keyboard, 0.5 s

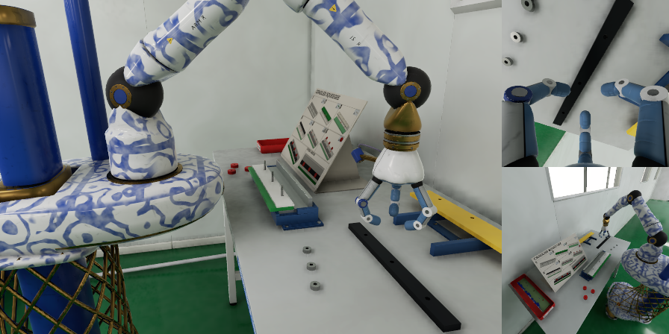R 260 320 621, -1 100 0, 99 1 12, 50, tips 0 -33 134, 29 16 134, -29 16 134. Base. Camera 406, -1 30 95, 100 4 0

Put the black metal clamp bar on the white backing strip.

> d6 f53 s9 q3 x1
